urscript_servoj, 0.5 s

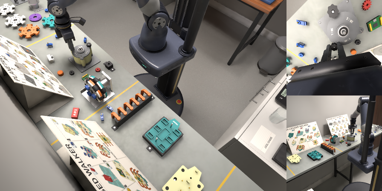R joints 22 34 92 0 54 165, 462 -161 957, 0 0 -100, 11 99 0, 22. Torso joints 528. Base. Camera 627 627 1669, -35 -41 -84, -81 58 6
servoj([0.3829, 0.5910, 1.6045, 0.0013, 0.9451, 2.8717])
rq_move(205)
set_torso([0.528])
set_base([0.000, 0.000, 0.0000])

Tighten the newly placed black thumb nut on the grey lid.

servoj([0.3820, 0.5912, 1.6022, 0.0008, 0.9477, 2.8737])
rq_move(182)
set_base([0.000, 0.000, -0.0002])
